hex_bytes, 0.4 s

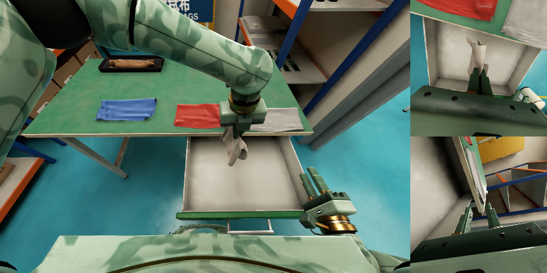R 324 424 140, 1 15 99, 6 -99 15, 30. L 102 356 248, 9 100 0, 100 -9 1, 3. Base. Head 0 56. Camera 1262, 0 83 56, 100 0 0

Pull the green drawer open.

7E87EFB0EAA27DD85AAFD7E29DAA9C7AC805800FFF800800800800800
